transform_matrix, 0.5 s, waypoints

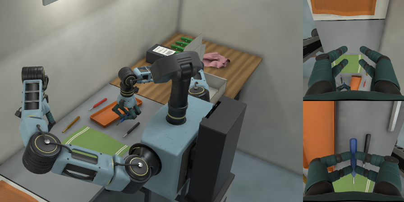R 401 -248 47, -1 -1 -100, -100 -2 1, 2, tips 19 -9 108, 19 9 108, -19 9 109, -19 -9 109. L 493 188 230, 0 0 -100, 100 -3 0, 27, tips 19 22 131, 19 -22 131, -19 -22 131, -19 22 131. Base. Camera -365 991 1162, 38 -73 -57, -86 -50 7
right matrix: 0.019 -1.000 -0.006 0.401 -1.000 -0.019 -0.006 -0.248 0.006 0.006 -1.000 0.047; gripper: 0.002; thumb: 0.019 -0.009 0.108; index: 0.019 0.009 0.108; middle: -0.019 0.009 0.109; ring: -0.019 -0.009 0.109
left matrix: 0.027 1.000 -0.004 0.493 1.000 -0.027 -0.002 0.188 -0.002 -0.004 -1.000 0.230; gripper: 0.027; thumb: 0.019 0.022 0.131; index: 0.019 -0.022 0.131; middle: -0.019 -0.022 0.131; ring: -0.019 0.022 0.131
base: 0.000 0.000 0.000

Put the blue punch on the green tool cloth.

right matrix: -0.013 -1.000 -0.004 0.431 -1.000 0.013 -0.006 -0.101 0.006 0.004 -1.000 0.048; gripper: 0.000; thumb: 0.019 0.003 0.098; index: 0.019 -0.009 0.091; middle: -0.019 -0.009 0.091; ring: -0.019 0.009 0.092
left matrix: 0.027 1.000 -0.004 0.492 1.000 -0.027 -0.003 0.188 -0.003 -0.004 -1.000 0.230; thumb: 0.019 0.021 0.131
